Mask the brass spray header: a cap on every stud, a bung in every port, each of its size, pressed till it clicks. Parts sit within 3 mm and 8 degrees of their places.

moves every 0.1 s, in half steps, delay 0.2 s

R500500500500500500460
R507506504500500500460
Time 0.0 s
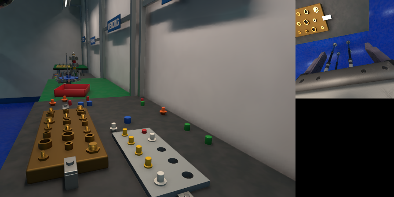C514 R445489303500600501543501410110e403462376

R520514510500500500460
R537522518
R554530526500502500460
R567540533500502500460
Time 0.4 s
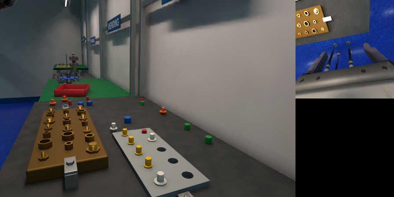C514 R448491304500600501543501410096e404464376

R576546537500502500460
R580550537500502498466
R580552537
R578554537e520530500
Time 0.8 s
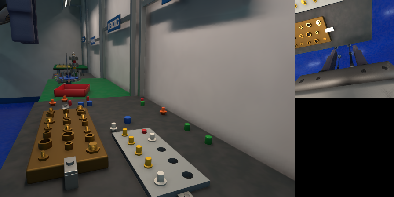C514 R463500311499600501541501409038e409470377

R578556537e523530497
R576558537e525536497
R574564536498502500500e526536495
R570568535e524536495
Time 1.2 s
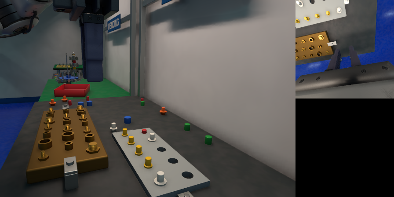C514 R480512320499600501541501409026e414477377

R567572533
R562576527
R556582524500502498500
R546580522
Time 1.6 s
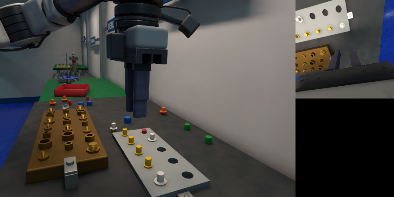C514 R495527327499600500540500408026e420486376

R535574518
R524560511
R513544507500500498500
R506526501
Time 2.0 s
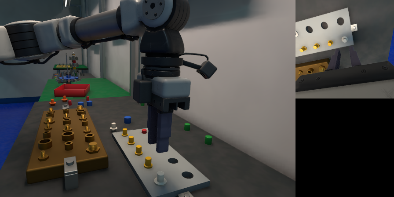C514 R504544331499600500539500408026e425495374

R502508500
hold
hold
R500504500
R502520498
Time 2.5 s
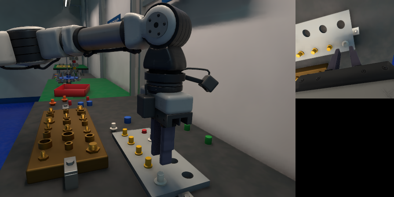C514 R505549332500600500539500408026e425498374

R503538497
R503542497
R500534498
R500524500
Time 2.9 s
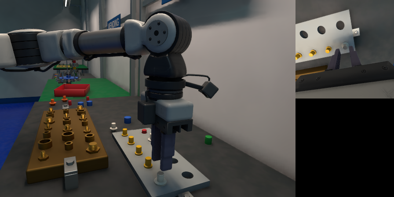C514 R505553332500600500539500408026e426500374

R500516500500500500474
R500508500
R500504500
hold
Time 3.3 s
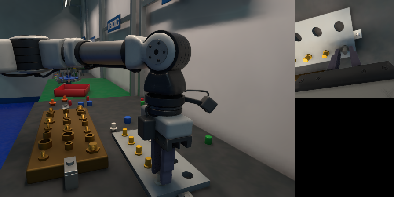C514 R505559331500600500539500408026e426503374

hold
hold
hold
hold
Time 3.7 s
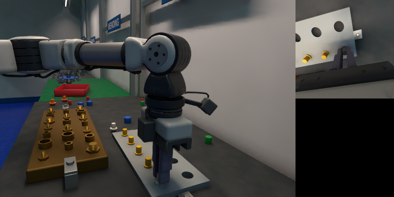C514 R505559331500600500539500408012e426503374

hold
R500480500
R498460502
R483450513
R468450526
R451454541
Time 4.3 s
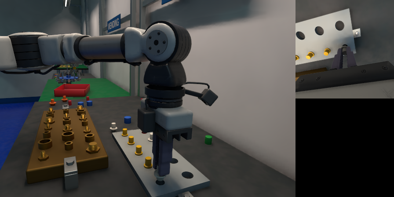C514 R505554332500600500539500408012e426501374

R439460548
R434468553
R431474555
R429482556
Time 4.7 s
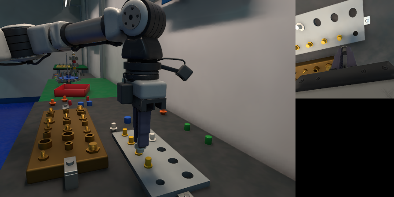C514 R494544341500600500539500408012e416496382

R427488556500500500500
R427494556
R429498556
R438504550
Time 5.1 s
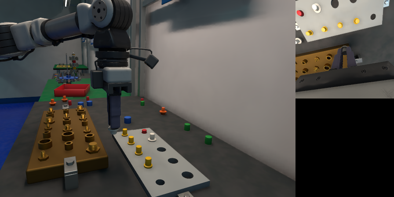C514 R478541353501600500539500408012e399494392

R446508542
R461510531
R475510521
R487508512
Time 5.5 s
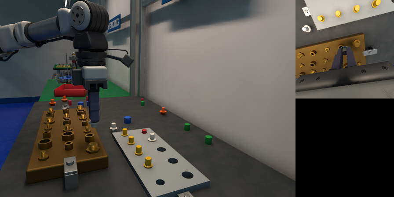C514 R465542363500600500539500408012e383496398

hold
hold
hold
R500516498
R499532496
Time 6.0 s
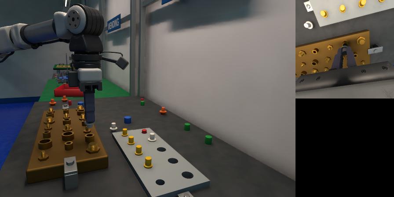C514 R462543365500600500539500408012e379497399

R498534498
R500526500
R500524500
R500526500
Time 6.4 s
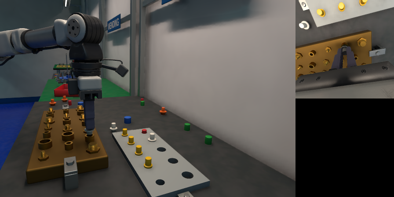C514 R462548365500600500539500408012e379499400

R502530500
R502534500
hold
R500526500
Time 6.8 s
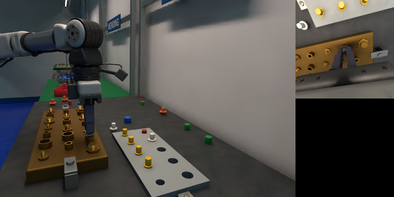C514 R462550365501600500539500408012e379500400

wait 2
R500514500500500502514
R500502500
R500500500
hold
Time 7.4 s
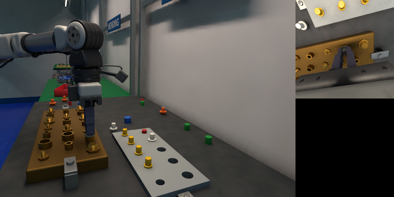C514 R462551365500600500539500408012e379501400

hold
hold
hold
R500480500
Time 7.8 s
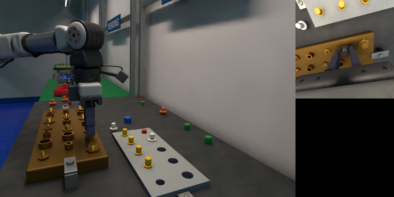C514 R462551365500600500539500408026e379500400

R504462501
R527458506
R554468514
R576484518
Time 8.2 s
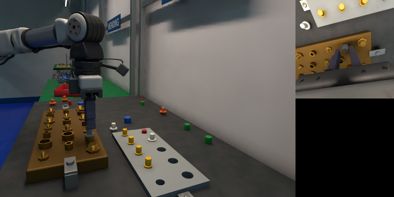C514 R462547365500600500539500408026e379498399

R585502522
R579516521500500498500
R566528518
R545530511
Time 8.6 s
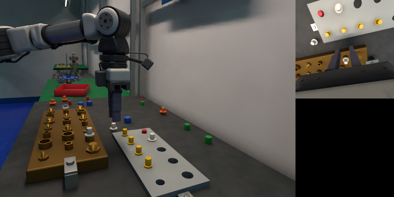C514 R479543369499600500539500408026e392496396

R525526505
R511514504
hold
hold
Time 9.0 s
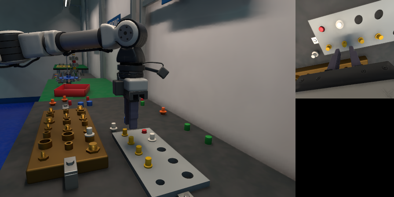C514 R488549372500600500539500408026e400499392

hold
R500522500
R500542500
R500544500
R500534500
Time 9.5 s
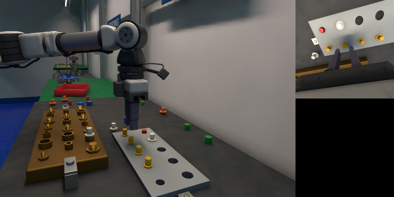C514 R488551372500600500539500408026e400500393

R500522500
R500516500500500500474
hold
R500504500
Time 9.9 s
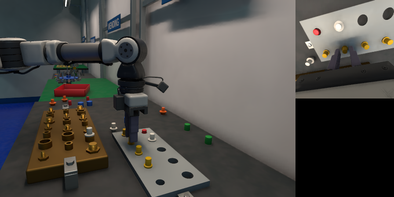C514 R488558372500600500539500408026e400504393

hold
hold
hold
hold
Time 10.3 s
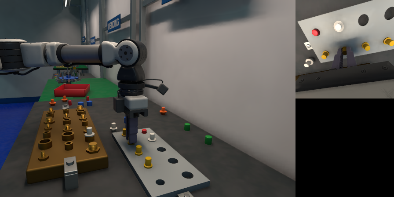C514 R488559372500600500539500408012e400504393

R500482500
R496462501
R477446512
R456442523e460482516
R433448537e436482523
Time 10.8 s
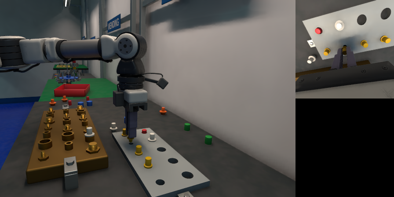C514 R488555372500600500539500408012e400502393

R415460545e415484527
R406472550
R404484549
R413496545
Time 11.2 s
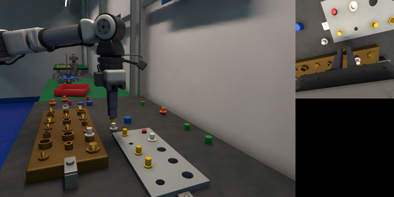C514 R471544381501600500539500408012e386498398

R427506538
R447512528
R465512519
R484508509
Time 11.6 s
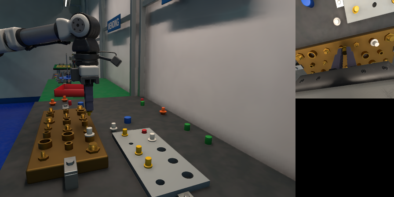C514 R454543390500600500539500408012e366499401

R495504503
hold
hold
R502510500
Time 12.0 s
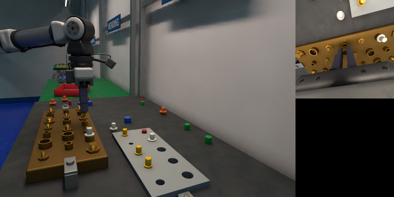C514 R450545391500600500539500408012e361500401

R502518498
R500524498
R500524500
R500524502
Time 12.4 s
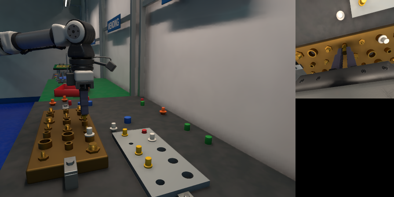C514 R451547391500600500539500408012e361501402

R500526500
R500530500
R500536500
hold
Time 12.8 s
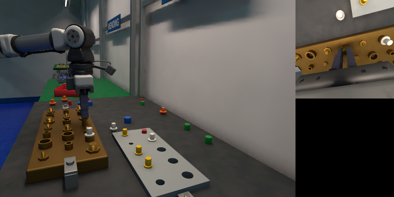C514 R451550391501600500539500408012e361502402

R500528500
R500528500
hold
R500526500500500502514
R500514500
R500504500
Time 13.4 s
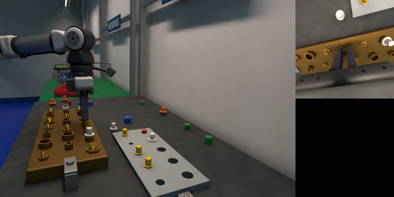C514 R451551391501600501539500408012e361503402

R500500500
R500492500
hold
hold
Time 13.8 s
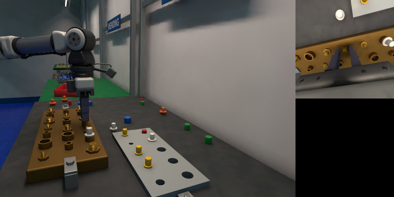C514 R451551391500600500539500408026e361503402

hold
hold
R500480500
R504462499
R531464490
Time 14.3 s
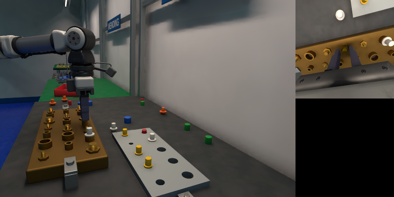C514 R451551391500600500539500408026e361503402

R563474483
R589484478
R600492474
R602500472
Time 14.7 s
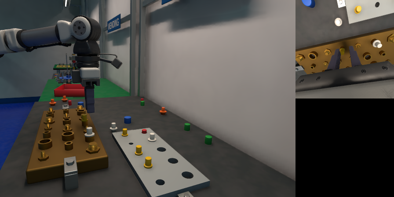C514 R455544390500600500539500408026e369499401

R604506473
R603512475
R600518474
R589528478
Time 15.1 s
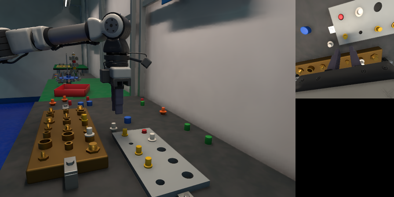C514 R480543384500600500539500408026e391497396

R573532483
R550530488
R530526494
R515516497
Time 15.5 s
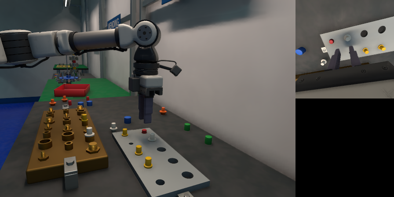C514 R499548379500600500539500408026e409499387

R504506499498500500500
hold
hold
R500524500
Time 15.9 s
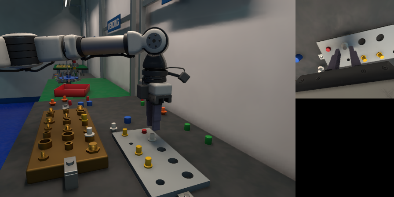C514 R503552378500600500539500408026e413501385

R500546498
R500540498
R500520500500500500474
R500508500
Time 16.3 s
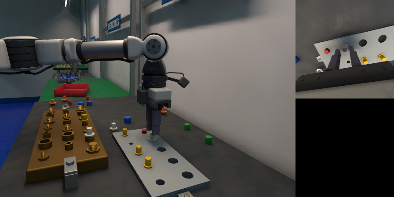C514 R503557378500600500539500408026e413503385

R500504500
hold
hold
hold
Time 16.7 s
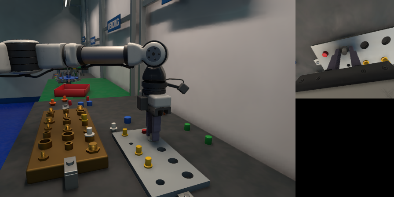C514 R503560378500600500539500408026e413505386

hold
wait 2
R500480500
R496462501
R476450505
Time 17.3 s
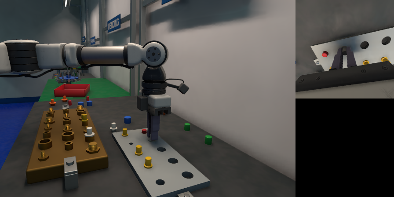C514 R503560378500600500539500408012e413505386

R455446511
R433448517
R418452519500500500500
R410460520
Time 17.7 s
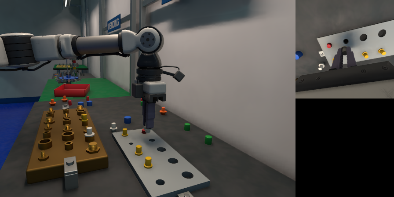C514 R498550379500600500539500408012e408500388

R408468521
R405478523
R403482522e413502525
R403488522
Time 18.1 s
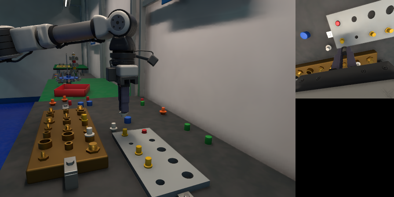C514 R482541383501600500539500408012e390495396

R401496522
R401502522
R405510523
R416520519
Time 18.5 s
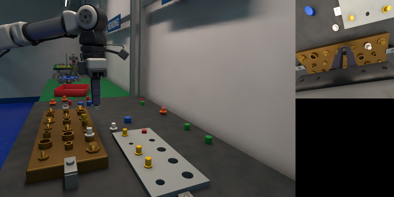C514 R458538388501600500539500408012e369496401

R431528516
R455528511
R474524507
R487514503502500500500
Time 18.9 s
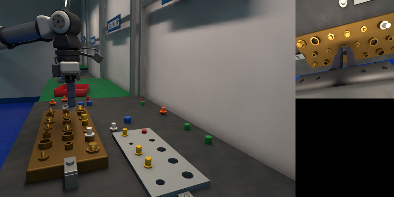C514 R441541392501600500539499408012e350500401

hold
hold
hold
R500508500
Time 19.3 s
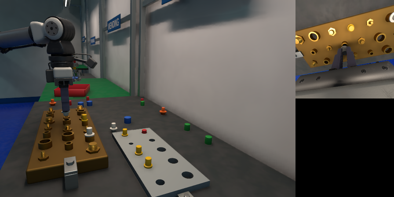C514 R436545393500600500539500408012e346502401

R500518498
R500522498
R502524500
R500524500
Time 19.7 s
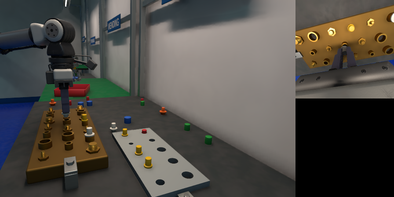C514 R436546393500600500539500408012e346503401

R500526500
R500532500
R500536500
R500534500
